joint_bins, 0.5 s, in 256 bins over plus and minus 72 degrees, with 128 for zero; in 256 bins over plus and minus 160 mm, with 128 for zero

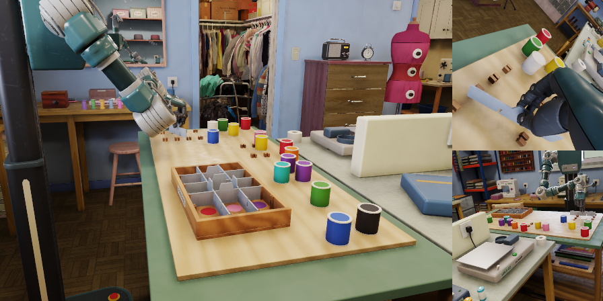R joints 36 8 -76 108 -5 -93 69, 428 150 70, 12 2 -99, 98 13 12, 1, tips 15 37 125, 24 54 126, 6 54 126, -10 40 66, -21 39 59. Torso joints 828. Base. Camera 44 -1166 369, 40 87 -29, 91 -41 1

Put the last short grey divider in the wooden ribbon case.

136 149 141 160 152 124 110 0 129 139 124 127 126 126 128 122 126 128 128 124 129 128 125 128 128 128 128
